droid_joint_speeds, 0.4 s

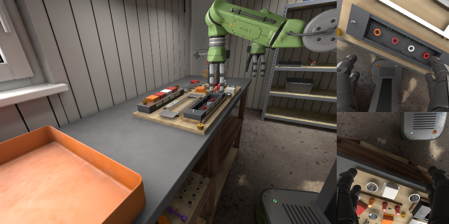R joints 32 -42 62 97 109 160 -13, 307 -342 987, 0 0 -100, 0 100 0, 126, tips 18 -74 147, 18 74 147, -18 74 147, -18 -74 147. L joints -30 37 1 74 121 146 -119, 542 -68 987, 0 0 -100, 0 -100 0, 126, tips 18 74 147, 18 -74 147, -18 -74 147, -18 74 147. Torso joints 817. Base. Camera 614 591 1152, 18 -90 -40, -98 -17 -6

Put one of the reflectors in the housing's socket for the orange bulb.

[0.00, 0.04, -0.05, 0.03, 0.02, -0.02, 0.04, 0.06, 0.000, 0.023, 0.000, 0.000, -0.021, 0.000, 0.000, -0.021, 0.000, 0.000, 0.021, 0.000, 0.04, -0.04, 0.02, 0.03, -0.03, 0.03, -0.06, 0.00, 0.000, 0.000, 0.000, 0.000, 0.000, 0.000, 0.000, 0.000, 0.000, 0.000, 0.000, 0.000, 0.000, 0.000, 0.000, 0.000]
